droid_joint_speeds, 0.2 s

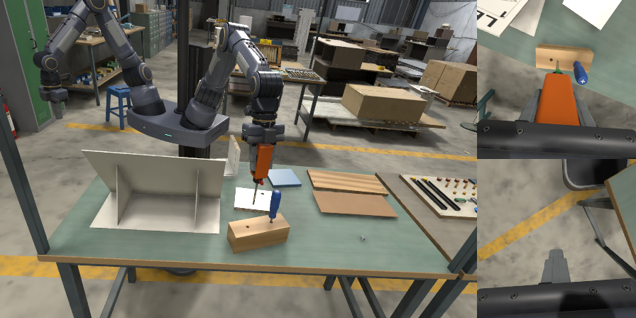R joints -7 22 -28 109 -12 46 -10, 409 -329 182, 0 0 -100, 0 100 0, 0. L joints 24 29 -22 62 -5 65 4, 475 599 286, 15 14 -98, -70 71 0, 42. Torso joints 591. Base. Camera 1137 769 682, -82 -30 -49, -40 91 11

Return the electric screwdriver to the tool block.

[0.00, -0.01, 0.00, 0.01, 0.00, 0.00, 0.00, 1.00, 0.04, 0.37, 0.03, -0.30, 0.07, -0.04, 0.12, 0.71, 0.001, 0.000, 0.000, 0.00]
